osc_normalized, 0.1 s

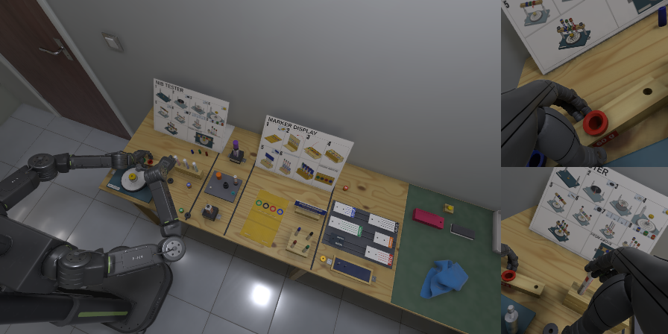R 572 -187 179, 1 33 -95, 100 -1 0, 81, tips 13 -10 103, 18 89 104, 3 90 105, -11 90 102, -24 88 86. L 628 -18 17, 3 -21 -98, -99 -12 0, 41, tips 13 -13 105, 20 -66 106, 6 -66 105, -8 -34 56, -18 -32 50. Base. Camera 165 -775 1382, 41 16 -90, 36 -93 0

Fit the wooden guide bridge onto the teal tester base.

[0.000, 0.000, 0.000, 0.000, 0.000, 0.000, -1.00, 0.000, 0.000, 0.000, 0.000, 0.000, 0.000, 0.000, 0.000, 0.000, 0.000, 0.000, 0.000, 0.000, 0.000, 0.000, 0.000, 0.000, 0.000, 0.000, 0.000, 0.000, 0.24, 0.000, -0.006, 0.000, 0.000, 0.008, 0.000, 0.000, 0.008, 0.000, 0.000, 0.000, 0.000, 0.000, 0.000, 0.000, 0.000, 0.000, 0.000]
